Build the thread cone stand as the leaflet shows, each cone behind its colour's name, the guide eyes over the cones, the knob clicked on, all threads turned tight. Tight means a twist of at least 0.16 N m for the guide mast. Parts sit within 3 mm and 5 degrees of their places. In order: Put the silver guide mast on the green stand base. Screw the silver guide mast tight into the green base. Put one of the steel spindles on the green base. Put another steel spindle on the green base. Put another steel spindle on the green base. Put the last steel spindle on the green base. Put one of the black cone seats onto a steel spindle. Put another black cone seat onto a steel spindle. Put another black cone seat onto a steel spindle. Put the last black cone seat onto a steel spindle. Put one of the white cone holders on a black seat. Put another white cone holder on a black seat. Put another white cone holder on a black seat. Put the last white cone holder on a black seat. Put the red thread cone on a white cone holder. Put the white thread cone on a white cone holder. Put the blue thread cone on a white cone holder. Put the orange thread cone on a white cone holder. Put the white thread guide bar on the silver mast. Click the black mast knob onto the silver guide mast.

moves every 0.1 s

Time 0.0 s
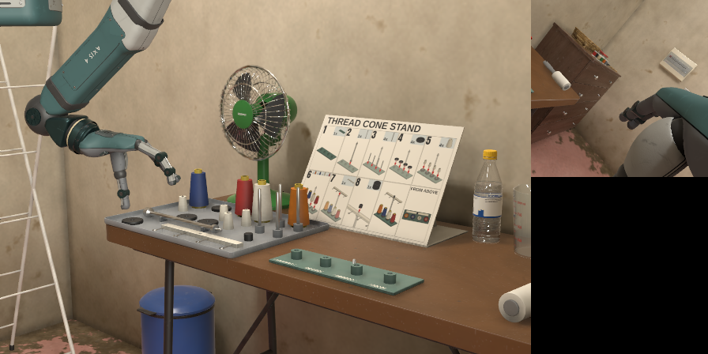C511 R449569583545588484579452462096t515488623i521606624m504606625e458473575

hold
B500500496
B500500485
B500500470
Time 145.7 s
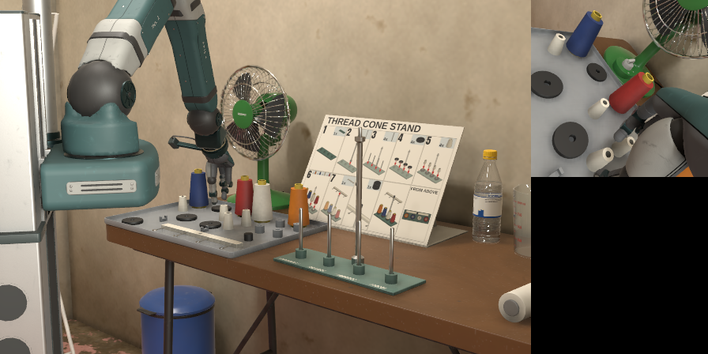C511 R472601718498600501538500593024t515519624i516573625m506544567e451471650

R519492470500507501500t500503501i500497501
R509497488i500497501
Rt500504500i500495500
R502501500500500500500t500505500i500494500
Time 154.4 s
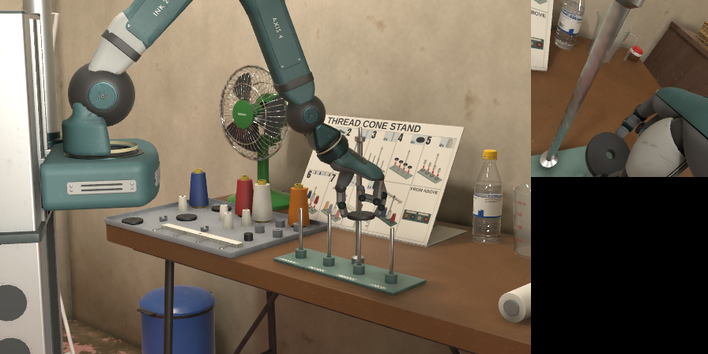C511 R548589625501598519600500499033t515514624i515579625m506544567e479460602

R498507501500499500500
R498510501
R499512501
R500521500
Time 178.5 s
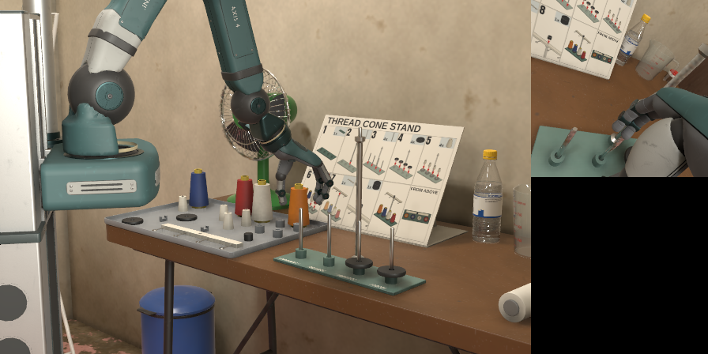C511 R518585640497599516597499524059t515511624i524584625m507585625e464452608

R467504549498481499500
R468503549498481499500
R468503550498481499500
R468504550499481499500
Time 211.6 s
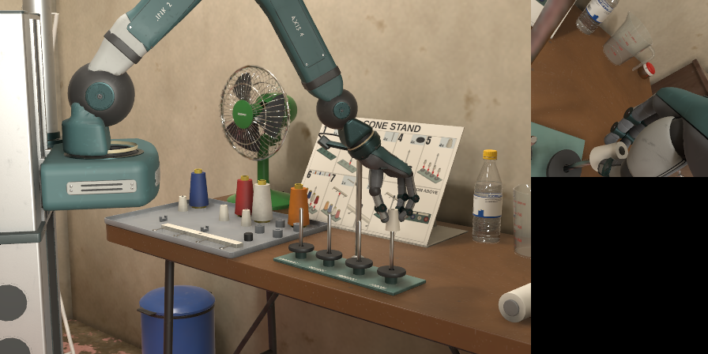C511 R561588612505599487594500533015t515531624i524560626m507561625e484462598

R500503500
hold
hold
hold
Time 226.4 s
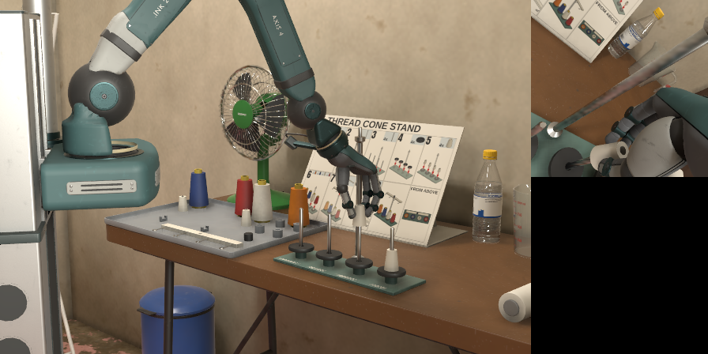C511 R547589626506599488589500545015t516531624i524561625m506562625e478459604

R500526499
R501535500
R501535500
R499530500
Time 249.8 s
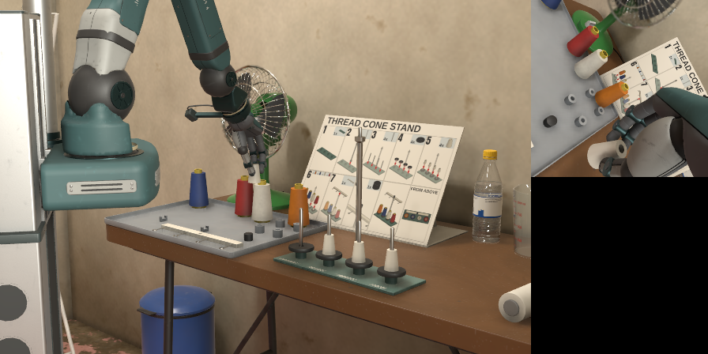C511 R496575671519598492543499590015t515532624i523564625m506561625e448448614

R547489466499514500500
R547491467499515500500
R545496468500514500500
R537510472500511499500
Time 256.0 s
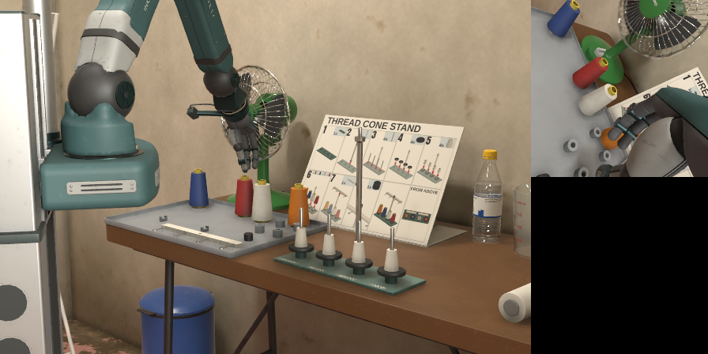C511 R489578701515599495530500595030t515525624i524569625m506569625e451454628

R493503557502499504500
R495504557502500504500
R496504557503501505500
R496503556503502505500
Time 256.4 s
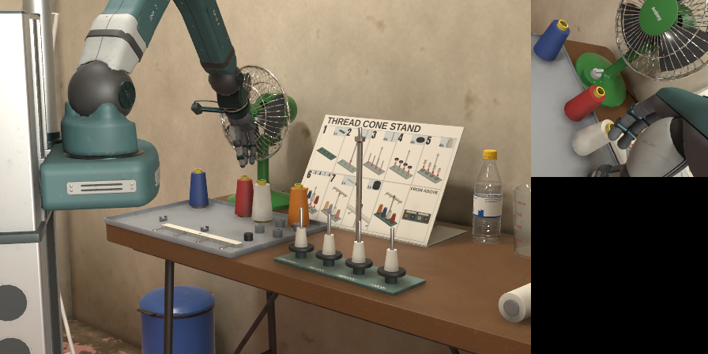C511 R488579725509600497530500595030t515525624i524569625m506569625e452462640

R497503556502502504500
R497503556502502504500
R497506555502502504500
R497509552502502504500
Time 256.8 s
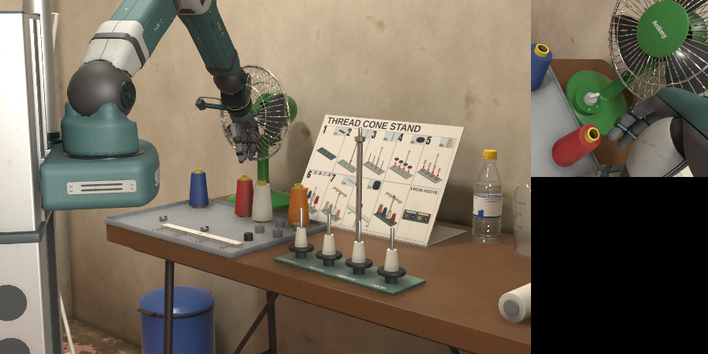C511 R486581747502600499533501594030t515525624i524569625m506569625e453474652

R499516541502502503500
R499524523
R500523508
R500513502501501500500
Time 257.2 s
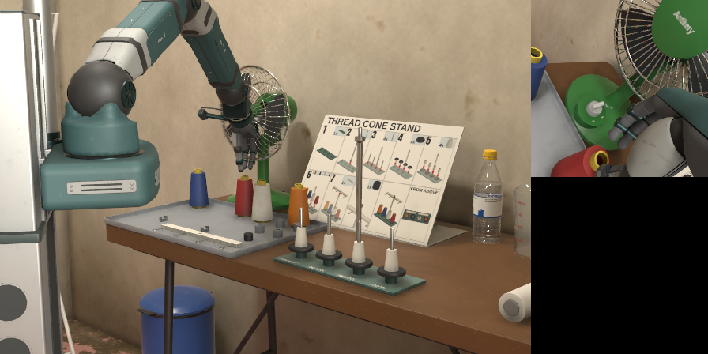C511 R486588756500600499534500594030t515525624i524569625m506569625e455485660

hold
hold
hold
R501512499t500488500i500512500m500512500
R501524499
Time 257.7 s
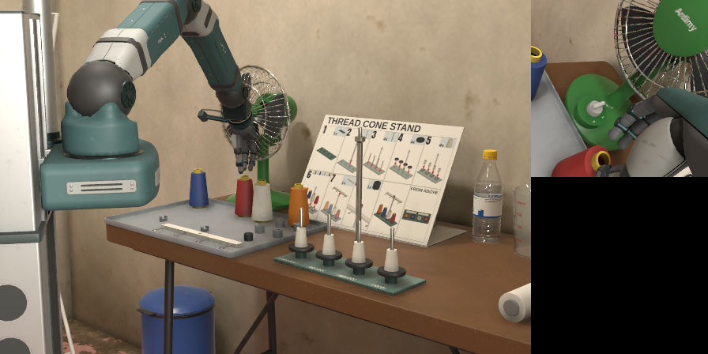C511 R486591756500600500535500594035t515522624i524572625m506572625e455487660

R501528500i500510500
R501523500
R500513499
hold
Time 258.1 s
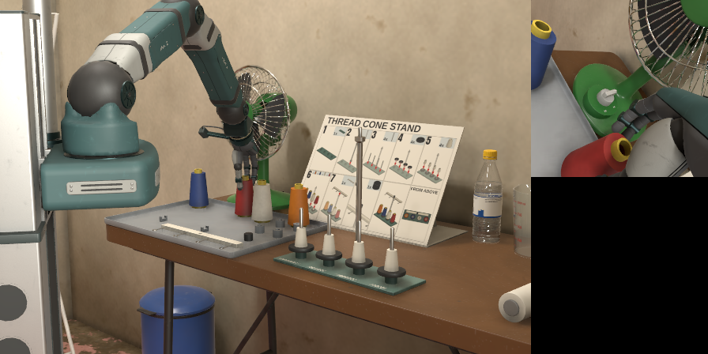C511 R486600756500600500535500594054t515513624i524581625m506581625e456493663

R500500500
hold
Rt500506500i500495500m500495500
hold
Ri500495500m500495500
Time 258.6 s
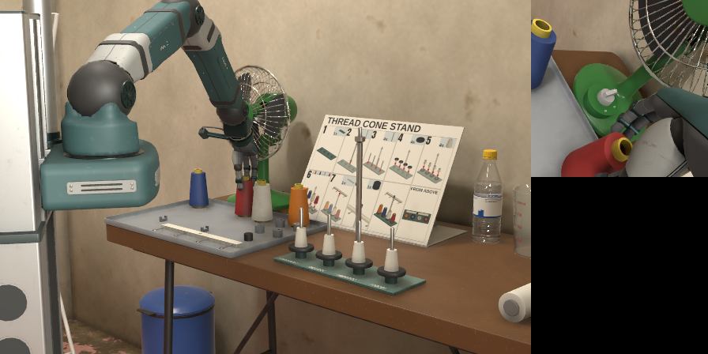C511 R486600756500600500535500594046t515517624i524578625m506577625e456493663

Rt500504500i500495500m500495500
Rt500503500m500495500
Rt500503500i500496500m500495500
Rt500498500i500496500m500498500
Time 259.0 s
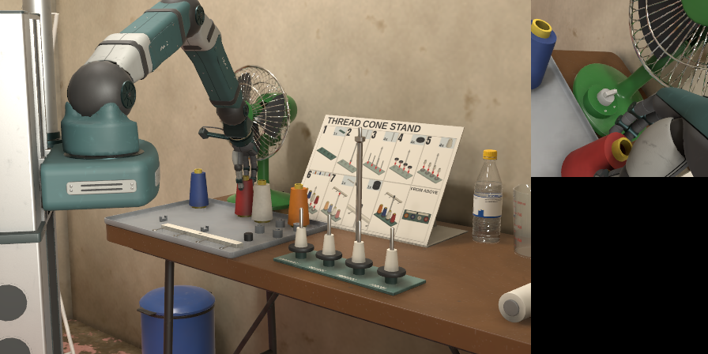C511 R486600756500600500535500594038t515519624i524573625m506572625e456493663

Rm500501500
Rt501504499i500501500m500498499
Rt501510499i500499500m500496499
R500498499t501510499i500497500m500495499
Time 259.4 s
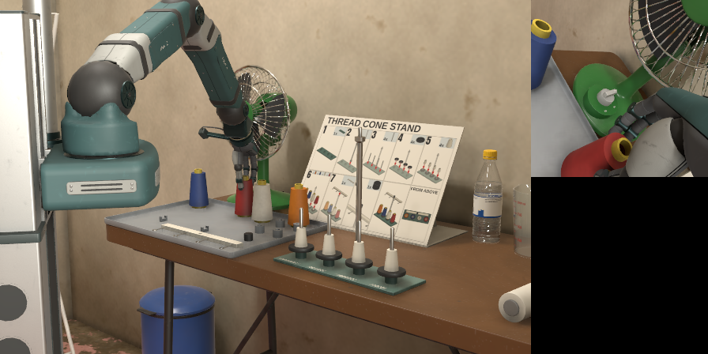C511 R486600756500600500535500594037t515520624i524572625m506572625e456493663

R498486496t500506499m500496499
R497474490t500507499i499495499m500495499
R492467477t500508499
R488467464t500509499
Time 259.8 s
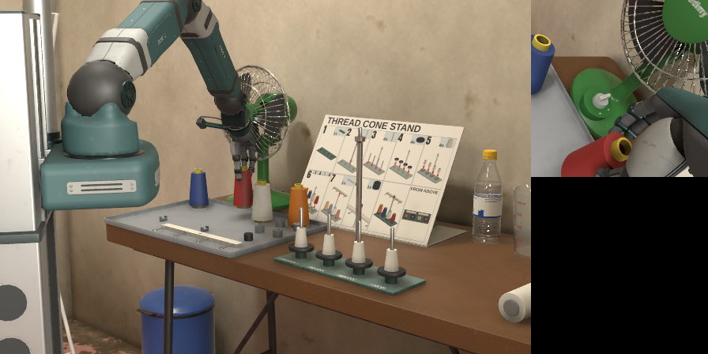C511 R485593753500600500535500594036t515520624i524571625m506571625e454484659

R487468457t501511498i499495499m500495498
R488470455499501500500t501512498m500494498
R493474452499502501500t501513498i500493499m500492498
R499478450499504501500
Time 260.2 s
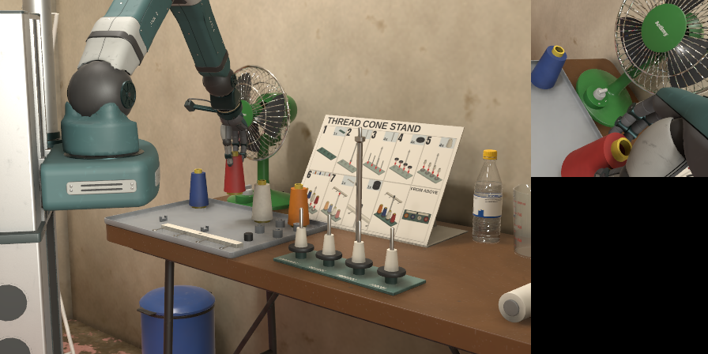C511 R480579733500600501536499593035t515521624i524571625m506571625e450466645

R507484449499505500500m500493498
R514490448499506500500
R519494448499508500500
R521495447499509500500
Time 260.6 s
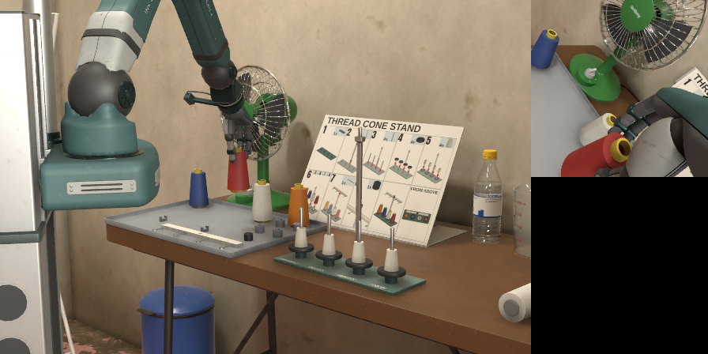C511 R484575715500600501543499590035t515520624i524570625m507570625e449456632

R522496447499510500500
R523496448499510500500
R524496448499511500500
R524496447499511500500
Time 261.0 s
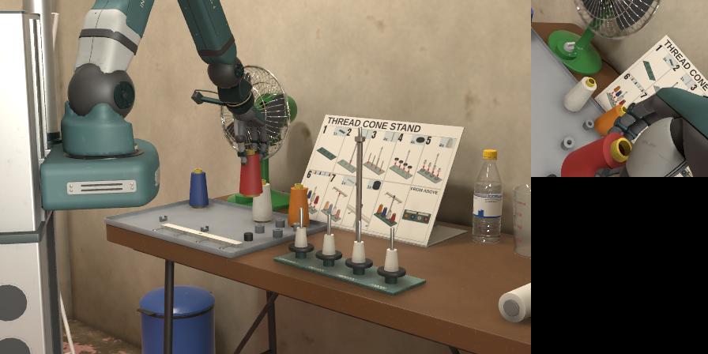C511 R492573693500600501555499584035t515520624i524570625m507570625e450450620

R523496447499512500500
R524496447499513500500
R524497446499513500500
R524497446499514500500
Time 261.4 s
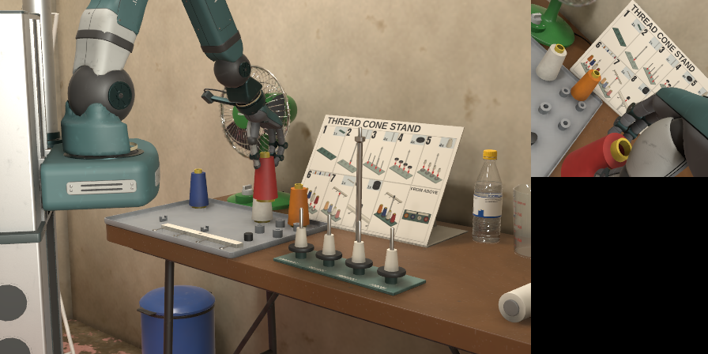C511 R500571672500600501569500573035t515520624i524570625m507570625e448447610

R524496446499515500500
R524496446499515500500
R525496446499515500500
R528495447499516499500
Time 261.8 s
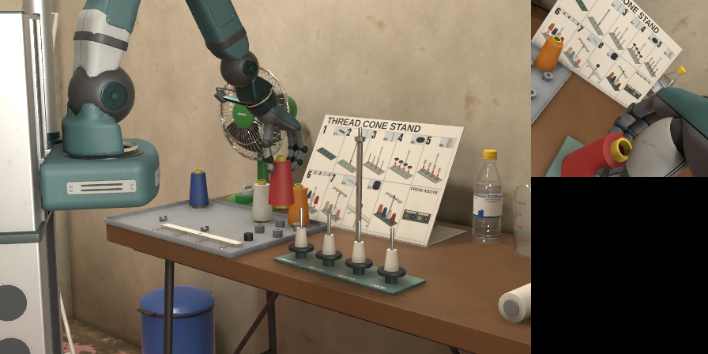C511 R510570649499600501584500555035t515520624i524570625m507570625e447445602

R532494449500516499500
R536494452499516500500
R541493457499515500500
R545492461499513500500
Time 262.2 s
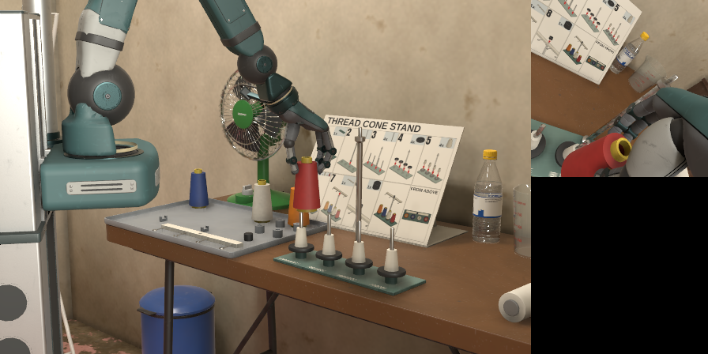C511 R521568633499600501593500537035t515520624i524570625m507570625e448445597

R548492466499511499500
R551491470499510499500
R553491474499509500500
R553492476500508500500t502514497
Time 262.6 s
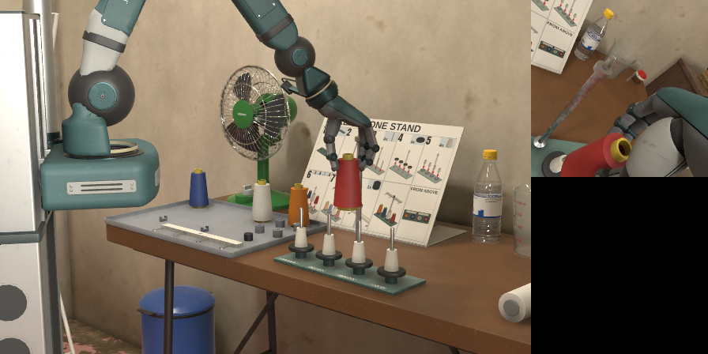C511 R544564619499600500598501521035t515520624i524570625m507570625e457447596

R550497478500507499500
R545504480500505499500
R529515486499503499500
R514522492
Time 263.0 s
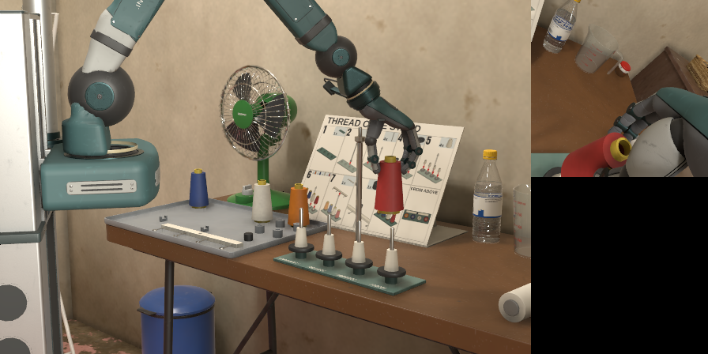C511 R561565612499600500599501514035t515520624i524571625m507570625e469452596

R503517497
hold
hold
hold
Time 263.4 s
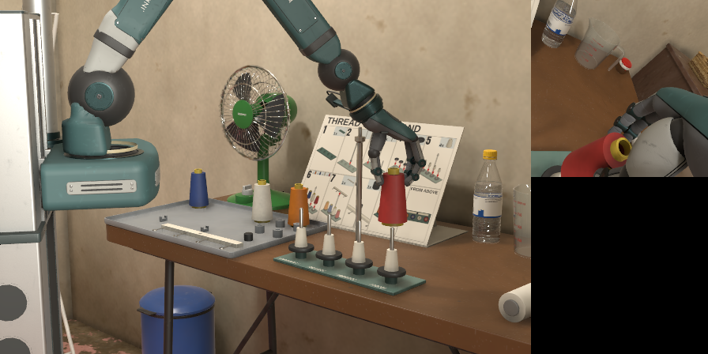C511 R562570612500600500599500514035t515520624i524571625m507570625e472454596

hold
R500511500
R500522500
R501531500
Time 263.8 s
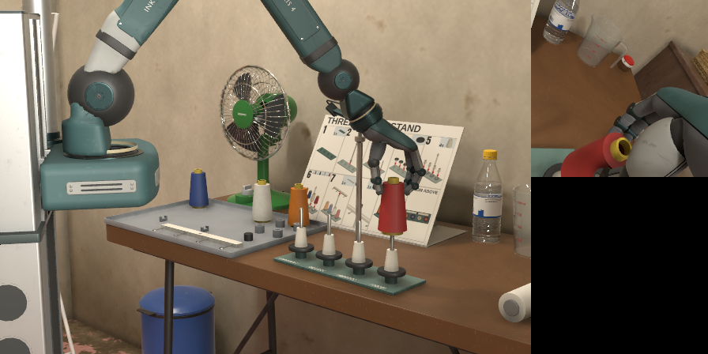C511 R562574612500600500599500514035t515520624i524571625m507570625e475456596

R501533500
R500534499
R499532499
R499525500
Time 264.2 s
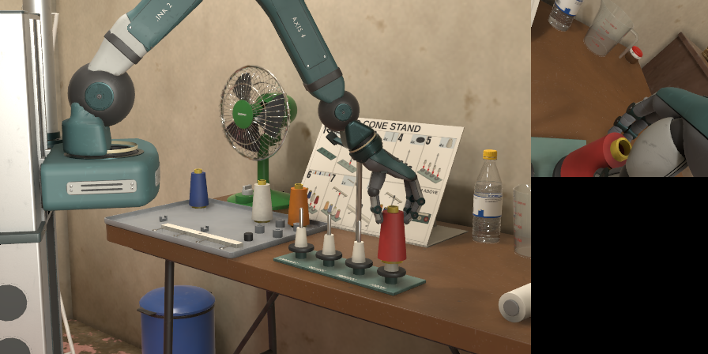C511 R562588611500600500599500513035t515520624i524571625m507570625e484463597

R500516500
R500508500
hold
hold
Rt501510499i499495499m500495499
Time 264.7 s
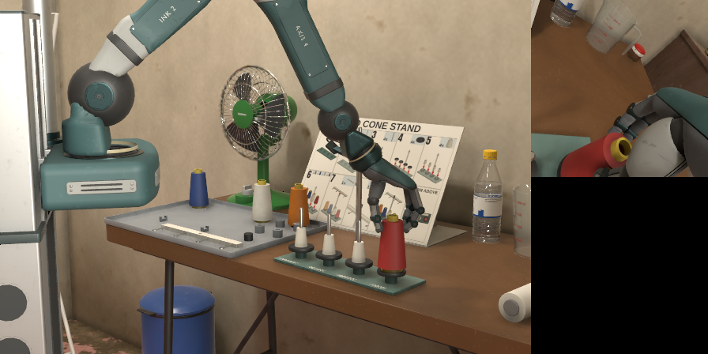C511 R562592611500600500599500513035t515520624i524571625m507570625e487465598

Rt500503500i500498500m500498500
Rt500499500i500501500m500501500
Rt500497500i500503500m500503500
Rt500496500i500505500m500505500
Rt500494500i500508500m500509500
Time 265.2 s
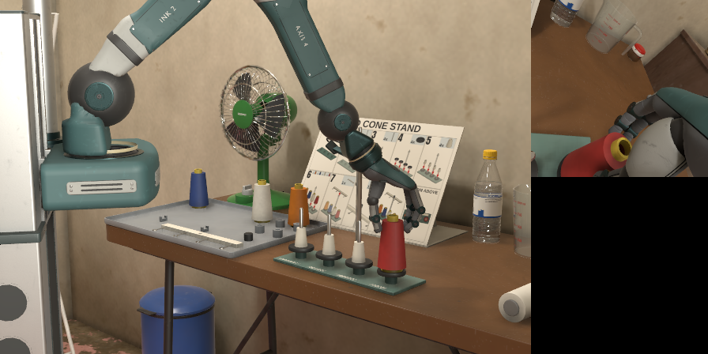C511 R562593611500600500599500513042t515517625i524574626m507573626e487465598

Rt500497500i500505500m500506500
Rt500499500
R500497500t500501500
R498485501
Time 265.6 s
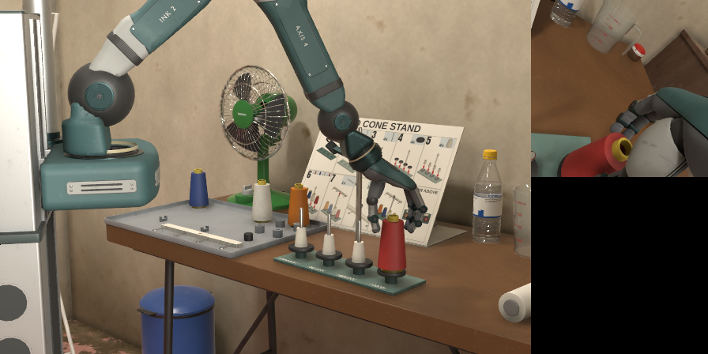C511 R562592611500600500599500513050t515514625i524579626m507579626e487465598

R494473503
R482468509500498500500
R468471516500495500500
R458483522500493500500
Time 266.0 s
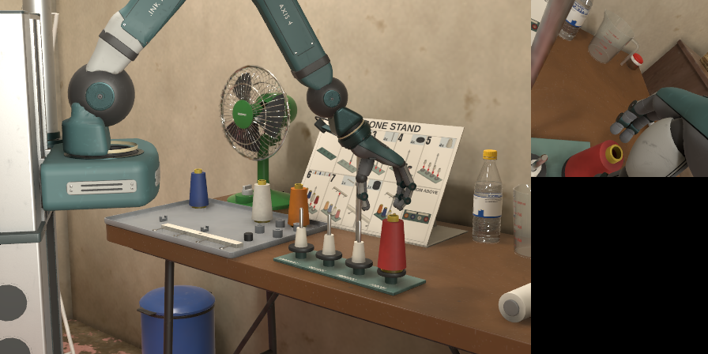C511 R554581615501600500599499517050t515515625i524579626m507579626e476456598

R453495525500492501500
R453502529500491501500
R454503533500490501500
R457503538500488501500
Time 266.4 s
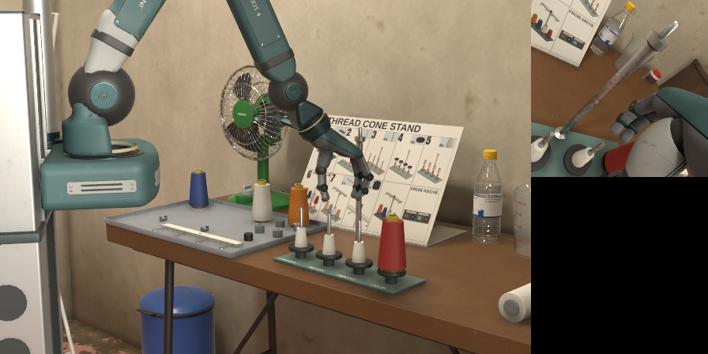C511 R535580626501600500596500529050t515515625i524579626m507579626e466451601

R462503543500487500500
R468503548500486500500
R473503552500485501500
R478503555500485501500
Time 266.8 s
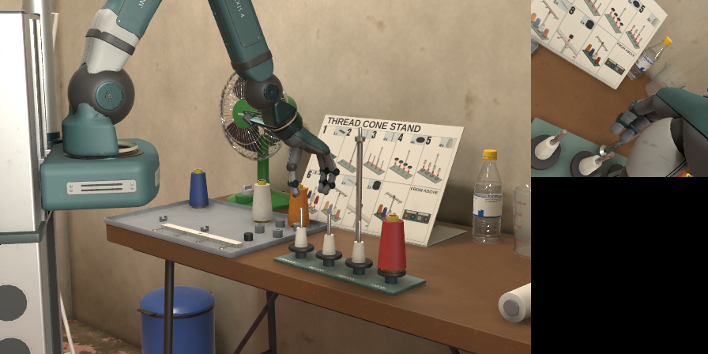C511 R523581641501600500589500545050t515515625i524579626m507579626e462451607

R482503557501486500500
R484503558501487500500
R485503558501487501500
R485502558501488501500
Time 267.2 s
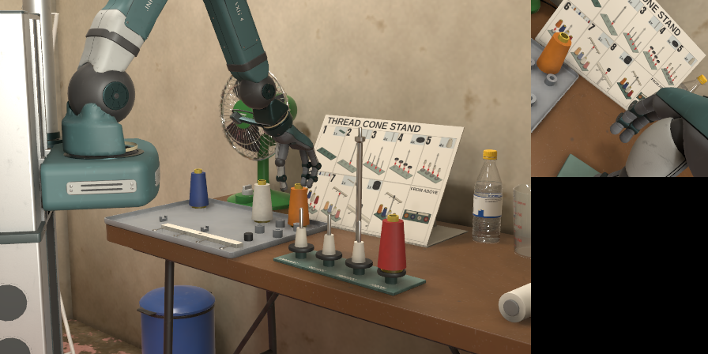C511 R516582666500600499577500564050t515515625i524579626m507579626e462453617

R485502558501488500500
R485502558501489500500
R484503558501489500500
R485503557501490500500
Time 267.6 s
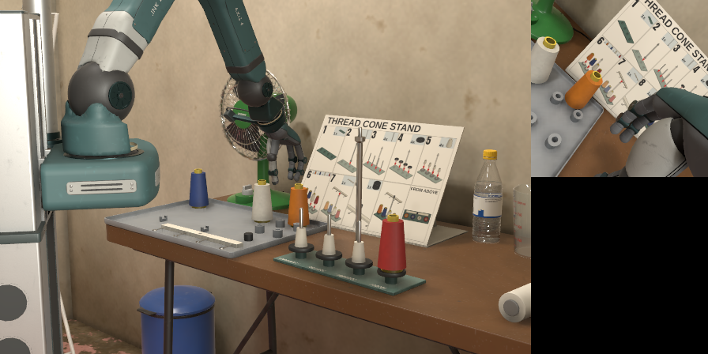C511 R510583689500600500565500576050t515515625i524579626m507579626e461458627

R485503557501490500500
R485502557500491500500
R485502557500492500500
R485502556501492500500
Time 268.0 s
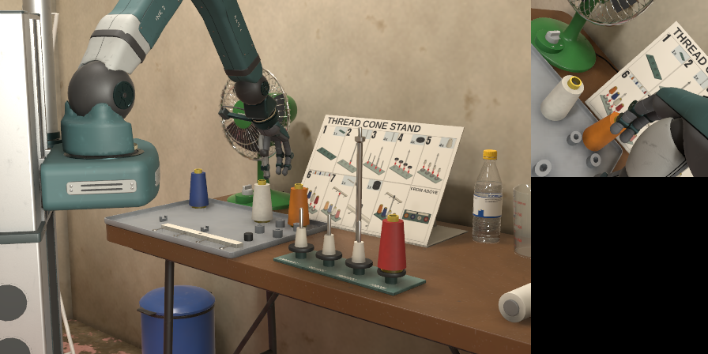C511 R505584712500600499555501584050t515515625i524579626m507579626e461464638

R485503555501493500500
R485503555501493500500
R486504553501494500500
R490509540501495500500
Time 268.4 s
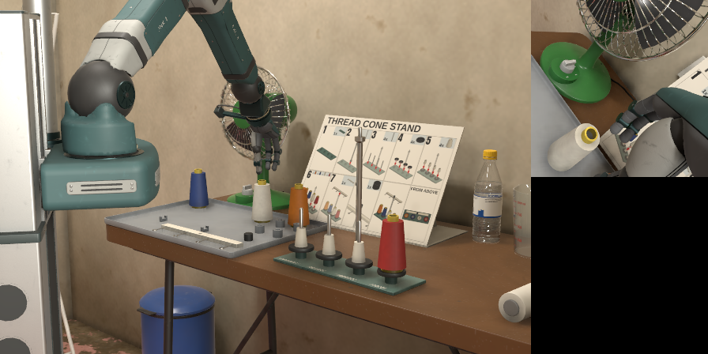C511 R500585732500600499547501588050t515515625i524579626m507579626e459474649

R493514524
R496511510
hold
R500500500
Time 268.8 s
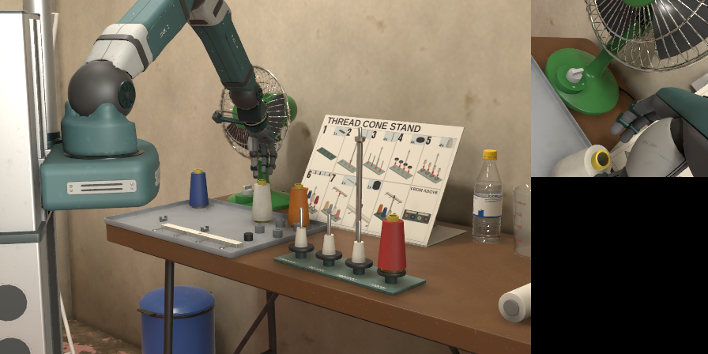C511 R498589741500600500544500590050t515515625i524579626m507579626e460479653

hold
R500502500t500498500i499503500m500502500
R500512500
R500523500t500498500
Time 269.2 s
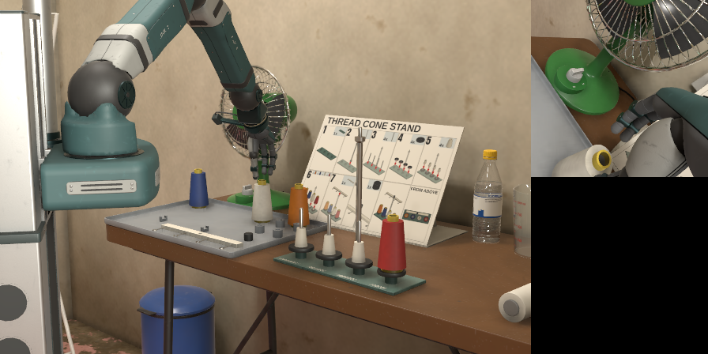C511 R498591741500600500544500590052t515514625i524581626m507581626e460480654

R500528500
R500524500
R500513500
hold
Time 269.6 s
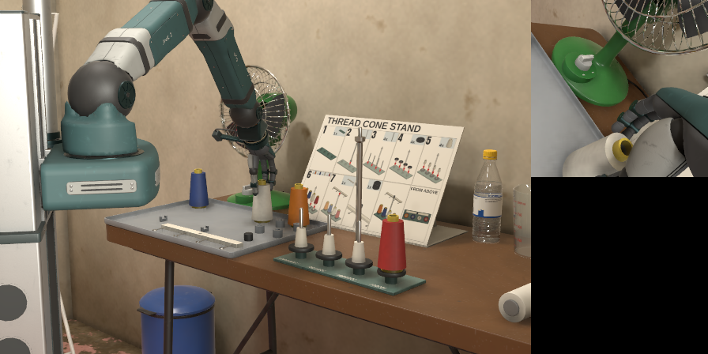C511 R498600741500600500544500590054t515513625i523582626m507581626e461486657

R500500499
hold
Rt500505500i500495500m500494500
hold
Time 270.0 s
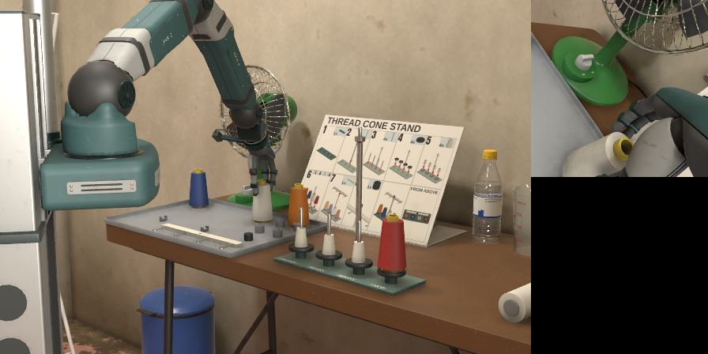C511 R498601741500600500544500590052t515514625i523580626m507580626e461486657

R500500500t500505500i500495500m500494500
Rt500505500i500495500m500494500
Ri500495500m500494500
Rt500504500i500494500m500494500
